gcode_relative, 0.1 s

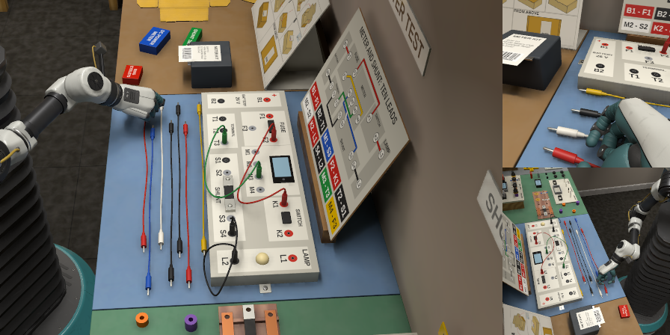R 350 -333 24, 48 23 -85, 48 -88 3, 8, tips 18 30 106, 18 64 107, 6 43 74, -10 40 66, -21 39 60. Base. Camera -711 -1221 1131, 63 34 -69, 50 -87 3

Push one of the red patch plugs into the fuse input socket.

G91 G1 X4.0 Y1.8 Z-6.1 A0.0 B0.0 C0.3 S8.4
